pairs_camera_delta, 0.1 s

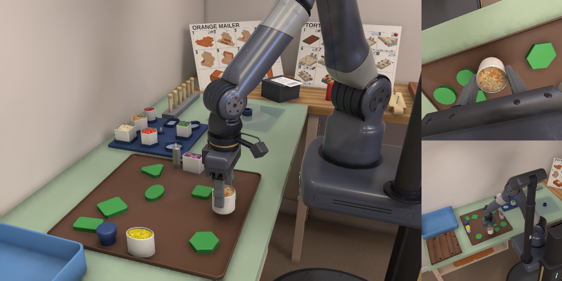R 28 120 847, 0 90 43, -32 41 -85, 51. Base. Camera 537, 0 -90 -44

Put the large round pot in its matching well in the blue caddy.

position x=-3 y=-40 z=-11 grip=-13 | base forward=+0 left=+0 turn_left=+0.0
